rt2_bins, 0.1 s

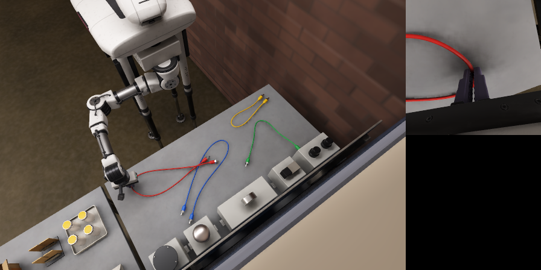R 544 -431 21, -4 1 -100, -27 -96 0, 5. Base. Camera 1042 -269 1177, -40 22 -89, 55 83 -5

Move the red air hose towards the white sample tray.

0 128 128 128 128 128 128 192 128 128 128
